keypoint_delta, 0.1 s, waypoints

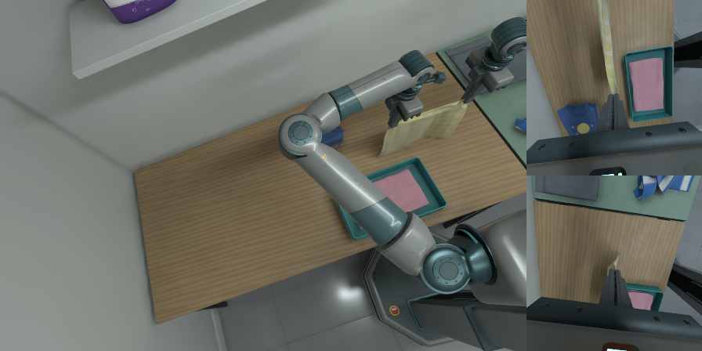R 500 935 600, 0 100 1, 30 1 -95, 2. L 251 913 523, 0 100 0, 30 0 -95, 2. Base. Camera 1207, -19 91 37, 98 20 0

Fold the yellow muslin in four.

R489520530504500495501500504 L490520530499500504501500495 B500500500
